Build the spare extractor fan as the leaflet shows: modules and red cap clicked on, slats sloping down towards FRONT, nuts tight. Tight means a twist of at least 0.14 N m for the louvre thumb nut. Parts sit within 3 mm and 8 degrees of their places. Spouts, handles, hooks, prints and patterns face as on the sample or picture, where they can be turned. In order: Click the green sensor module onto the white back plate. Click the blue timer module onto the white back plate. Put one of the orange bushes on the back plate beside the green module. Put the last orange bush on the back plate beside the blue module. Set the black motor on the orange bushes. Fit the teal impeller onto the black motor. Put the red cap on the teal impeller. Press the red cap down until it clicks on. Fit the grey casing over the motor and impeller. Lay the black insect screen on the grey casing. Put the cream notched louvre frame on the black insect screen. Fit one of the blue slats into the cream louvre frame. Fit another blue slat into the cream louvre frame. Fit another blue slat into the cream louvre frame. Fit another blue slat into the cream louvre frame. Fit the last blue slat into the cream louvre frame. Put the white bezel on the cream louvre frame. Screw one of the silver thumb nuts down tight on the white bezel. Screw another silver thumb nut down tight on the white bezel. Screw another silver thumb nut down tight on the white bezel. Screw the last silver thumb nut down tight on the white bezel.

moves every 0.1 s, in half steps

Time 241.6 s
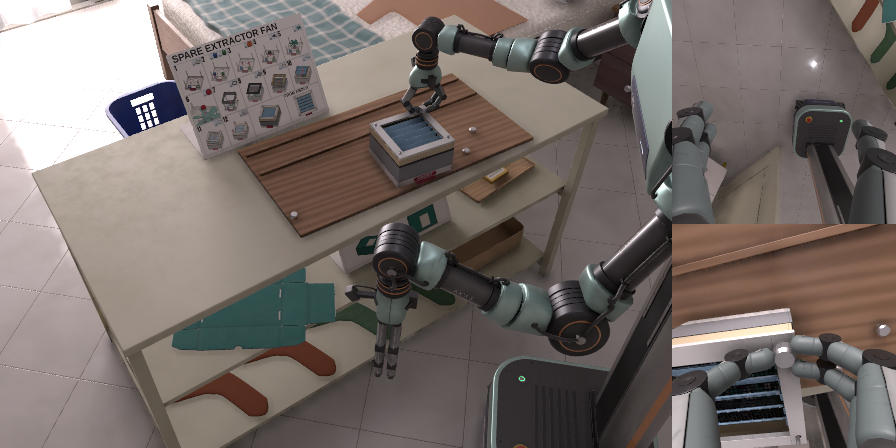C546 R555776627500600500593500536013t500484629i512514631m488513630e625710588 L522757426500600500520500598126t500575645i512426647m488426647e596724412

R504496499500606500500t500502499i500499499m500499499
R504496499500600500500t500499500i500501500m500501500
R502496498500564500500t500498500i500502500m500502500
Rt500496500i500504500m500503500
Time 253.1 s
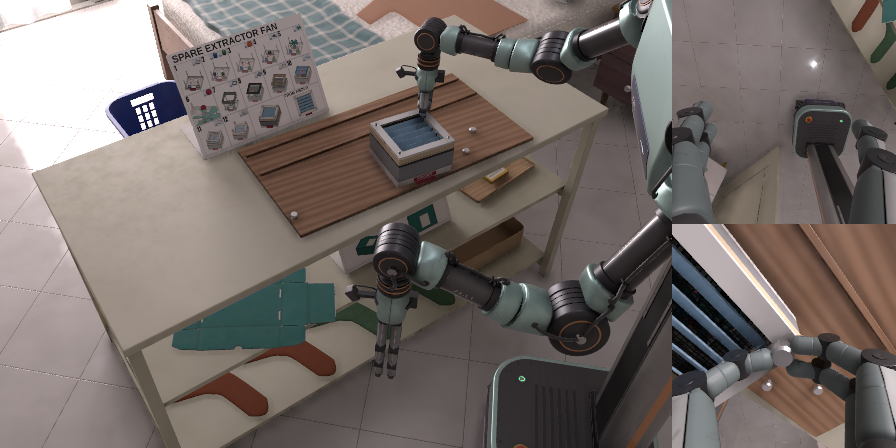C546 R556776628500600500518500598011t500483629i512513630m488509631e626711588 L522757426500600500520500598126t500575645i512426647m488426647e596724412

R501498496498544500500
R501496496498590500500
R501496496498608498500t500514492i500488494m500489493
R501496496498606498500i500489494
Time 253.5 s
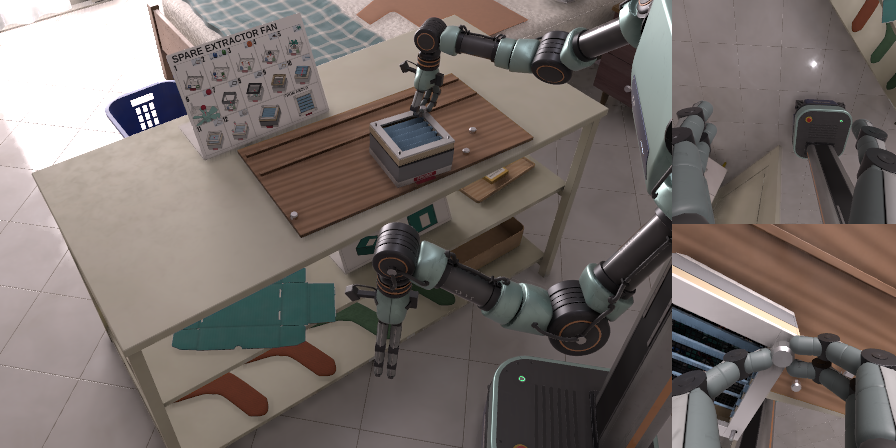C546 R556776627500600500564500577011t500483630i512513630m488509631e626711588 L522757426500600500520500598126t500575645i512426647m488426647e596724412

R499496496500608500500t500515491i500488494m500488492
R499496496500608500500t500517489i500486493m500487491
R500496498500610500500t500518488i500485492m500485490
R500496498500600502500
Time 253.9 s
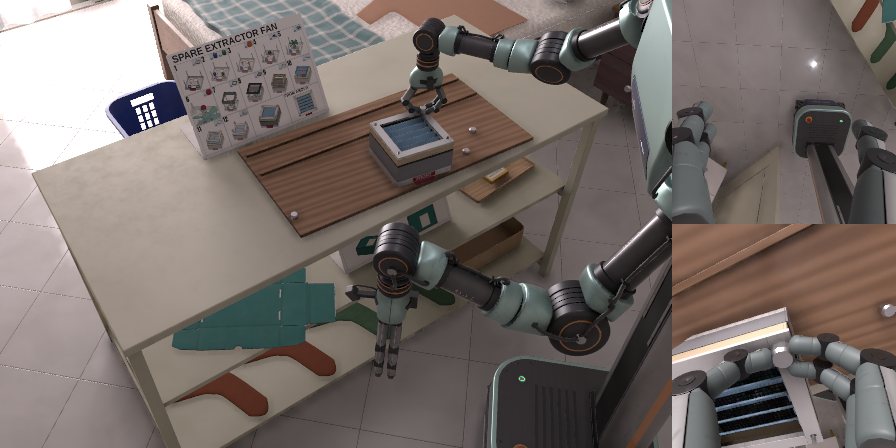C546 R556776627501600500598499518011t500483630i512512630m488510631e625711588 L522757426500600500520500598126t500575645i512426647m488426647e596724412

R500496500500564502500m500484489
hold
hold
Rt500515490i500488493m500487491
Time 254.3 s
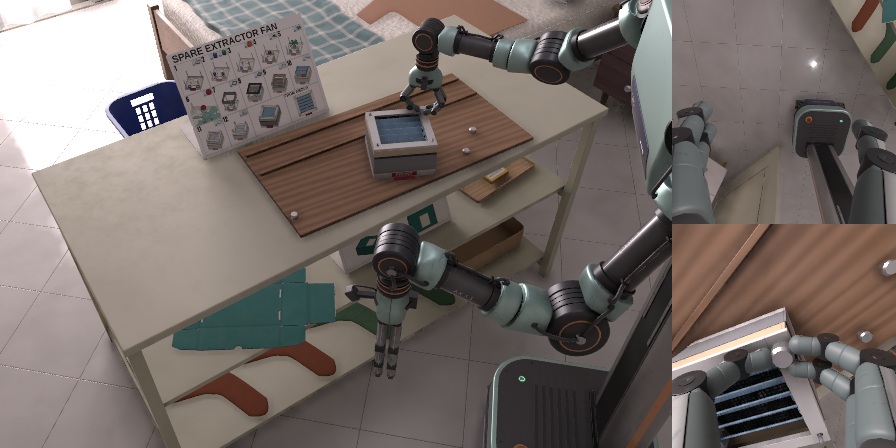C546 R556776627501600500598499480011t500483630i512512630m488510631e625711588 L522757426500600500520500598126t500575645i512426647m488426647e596724412

Rt500510494i500492496m500491495
Rt500504498i500497499m500497498
Rt500499500i500501500m500501500
Rt500498500i500502500m500502500
Rt500497500i500503500m500503500
Rt500496500i500504500m500505500
Rt500497499i500504500m500507499
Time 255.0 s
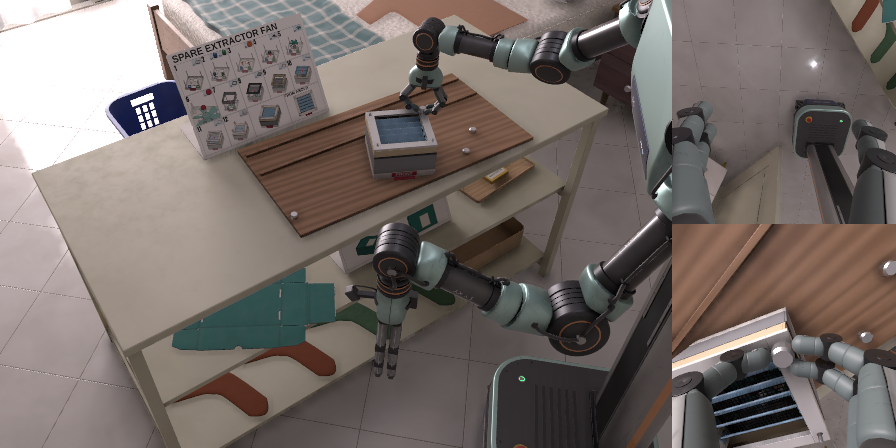C546 R556776627500600500598500480018t500479630i512515631m488513631e625711588 L522757426500600500520500598126t500575645i512426647m488426647e596724412

Rt500499499
Rt500502500
Rt500502500
R502498498500494500500t500502500
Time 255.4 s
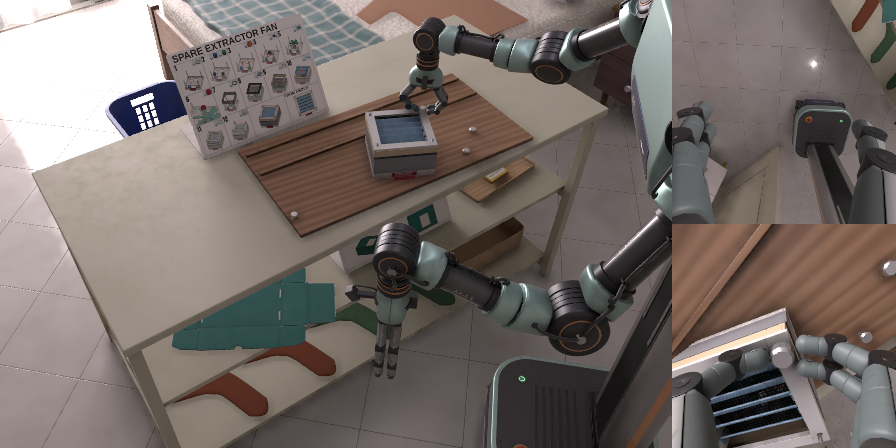C546 R556776627500600500598500480022t500479630i512518631m488518630e625711588 L522757426500600500520500598126t500575645i512426647m488426647e596724412

R502496498500454500500
R500492500500412500500
R500492500500394502500
R502496500500390502500
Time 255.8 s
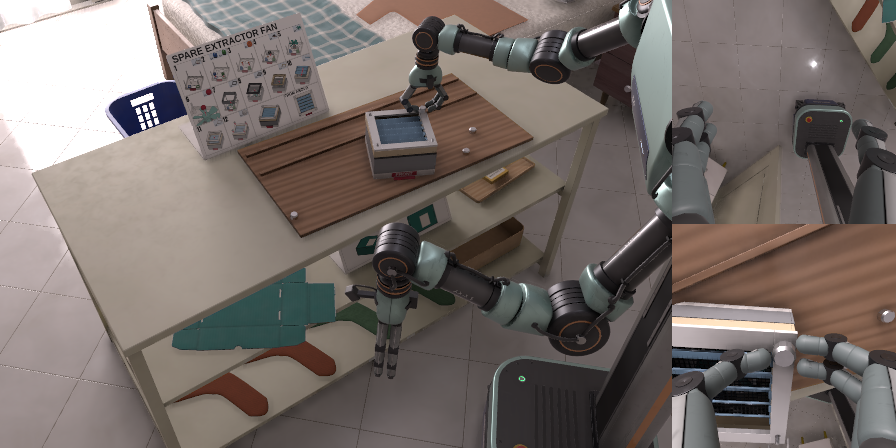C546 R555775627500600500595500532021t500480630i512518631m488519630e625711588 L522757426500600500520500598126t500575645i512426647m488426647e596724412

R502498498500386500500
R502498498500388500500
R502498498500386500500
R504498499500386500500
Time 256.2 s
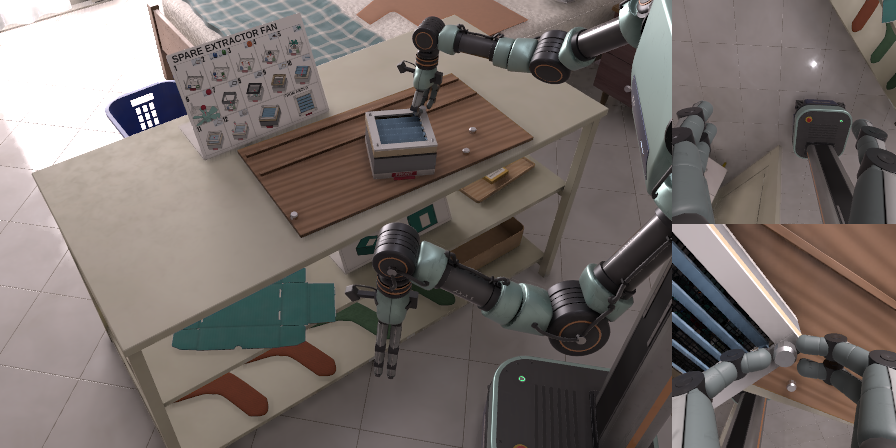C546 R555775627500600500539500592021t500480630i512518631m488519630e625711588 L522757426500600500520500598126t500575645i512426647m488426647e596724412

R502496500500388502500
R502496500500390502500
R502498498500390500500
R502498498500388500500
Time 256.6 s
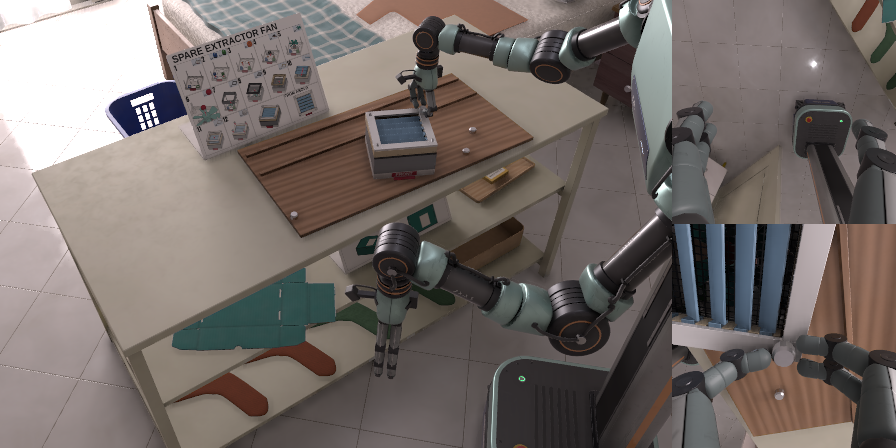C546 R555775627500600500458500591021t500480630i512518631m488519630e625711588 L522757426500600500520500598126t500575645i512426647m488426647e596724412

R502498498500386500500
R504496499500388502500
R504496499500388502500
R504498499500388500500
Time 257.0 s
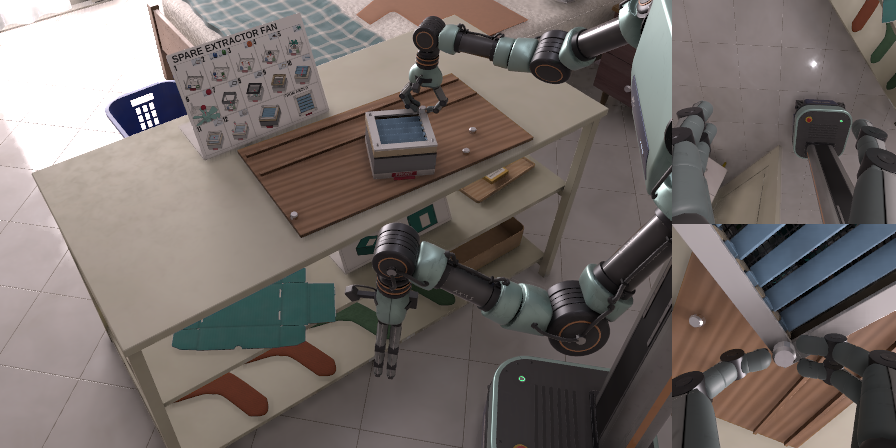C546 R555775627500600500405500530021t500480630i512518631m488519630e625711588 L522757426500600500520500598126t500575645i512426647m488426647e596724412

R502500498500386500500
R500502498500394500500t500504500i500496500m500496500
R502500498500434502500t500505500i500495500m500495500
R502498498i500495500
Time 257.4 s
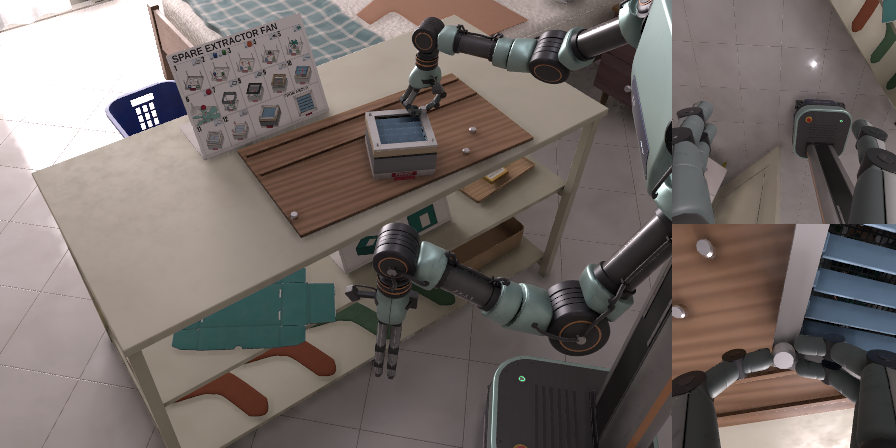C546 R555776627500600499408500462017t500482630i512516631m488516630e625711588 L522757426500600500520500598126t500575645i512426647m488426647e596724412

R502498500500496500500t500499500i500495500m500495501
Ri500495500m500498501
Rt500506496i500495497m500495497
Rt500514492i500491494m500491494
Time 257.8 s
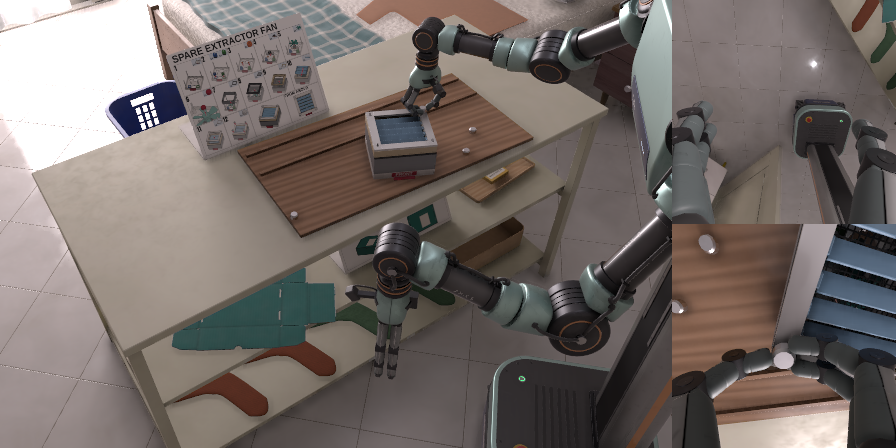C546 R555776627500600499408500460013t500482630i512511631m488513631e624710588 L522757426500600500520500598126t500575645i512426647m488426647e596724412

Rt500515491i500491494m500491494
Rt500513493i500493495m500492495
Rt500514493i500491495m500490495
Rt500513493
